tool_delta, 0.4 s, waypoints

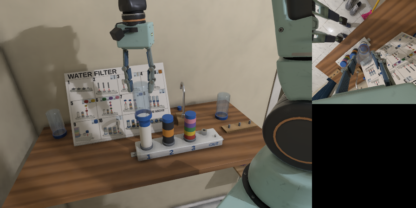R -62 231 569, 0 100 0, -98 0 21, 54. Base. Camera 1367, -2 47 88, 100 5 0

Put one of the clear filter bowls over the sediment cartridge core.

R501499555500500500492 B500500500
